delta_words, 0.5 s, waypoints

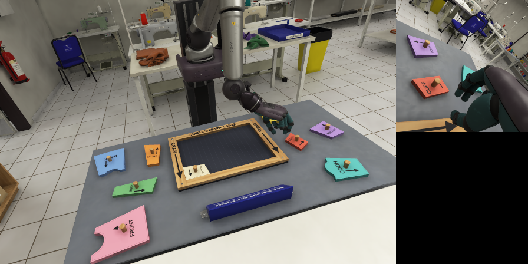R 241 501 652, 24 97 -8, 93 -26 -27, 23, tips 15 27 124, 24 65 125, 6 65 125, -10 40 66, -22 40 59. Base. Camera 1431, -7 59 81, 99 12 0

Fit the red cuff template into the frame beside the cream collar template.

R right 79 down 25 away 25 ccw 19 tipleft 10 open 1t500500500i500500500m500501500r500500500l500500500
